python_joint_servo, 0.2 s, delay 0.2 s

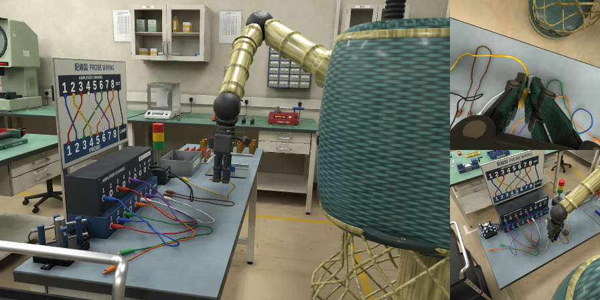R joints 126 38 41 140 -92 -53 88, 486 -141 147, 5 0 -100, -5 100 0, 11. Torso joints 688. Base. Camera 256 945 492, 19 -95 -22, -98 -21 3
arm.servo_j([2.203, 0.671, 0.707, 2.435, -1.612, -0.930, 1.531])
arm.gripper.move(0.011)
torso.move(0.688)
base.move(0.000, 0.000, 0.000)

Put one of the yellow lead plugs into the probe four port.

arm.servo_j([2.123, 0.507, 0.812, 2.341, -1.568, -0.910, 1.623])
arm.gripper.move(0.000)
torso.move(0.687)
